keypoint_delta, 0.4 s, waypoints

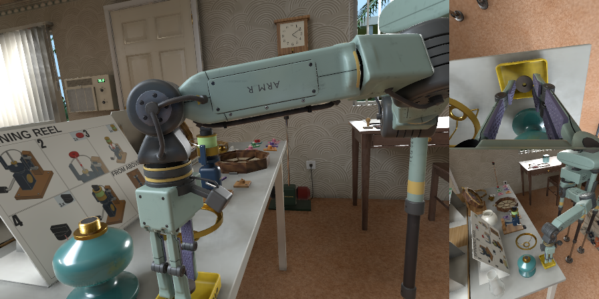R -83 258 367, 0 100 0, -39 0 -92, 32. Camera 306, -2 20 98, 100 8 0

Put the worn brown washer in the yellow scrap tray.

R500523500496500491504500510
